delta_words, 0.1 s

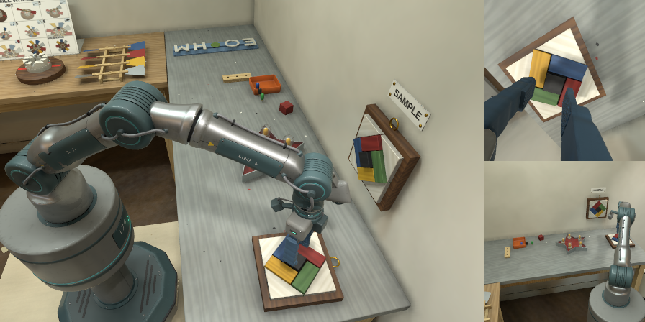R 155 716 405, 5 100 -2, 61 -1 79, 50. Base. Camera 822, 0 72 70, 100 0 0

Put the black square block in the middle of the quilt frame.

R left 8 up 30 away 2 tipnear 1 tipright 5 B500500500
